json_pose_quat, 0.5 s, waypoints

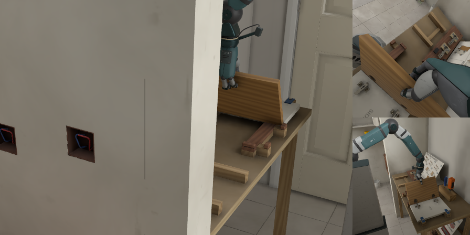R 96 -512 175, -60 -4 -80, 80 5 -60, 12, tips 17 23 125, 23 50 124, 5 50 121. Base. Camera 1699 134 825, -81 -43 -41, -48 88 2
{"arm": {"position": [0.096, -0.512, 0.175], "rotation": [0.217, -0.649, -0.692, 0.232], "gripper": 0.012, "thumb": [0.017, 0.023, 0.125], "index": [0.023, 0.050, 0.124], "middle": [0.005, 0.050, 0.121]}, "base": [0.000, 0.000, 0.000]}

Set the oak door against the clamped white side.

{"arm": {"position": [0.096, -0.512, 0.176], "rotation": [0.217, -0.649, -0.691, 0.231], "gripper": 0.031, "thumb": [0.012, 0.002, 0.125], "index": [0.021, 0.049, 0.123], "middle": [0.004, 0.051, 0.123]}}
